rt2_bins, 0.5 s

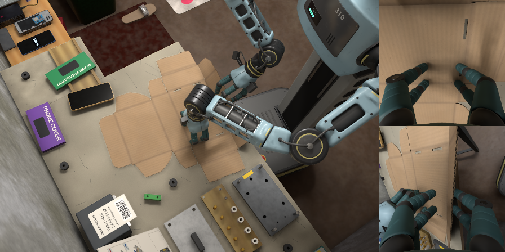R 388 12 60, 56 2 -83, -83 -2 -56, 29, tips 19 -18 131, 19 27 132, -19 27 132, -19 -18 131. L 519 78 17, 1 -1 -100, 0 100 -1, 50, tips 19 33 131, 19 -33 131, -19 -33 131, -19 33 131. Base. Camera 745 471 1114, -18 -35 -92, -93 35 5

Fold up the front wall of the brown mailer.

0 161 129 121 128 128 128 229 128 134 126 128 120 126 128 120 126 128 138 125 128 128 128 128 128 128 143 127 128 127 128 127 129 128 128 128 128 128 128 128 128 128
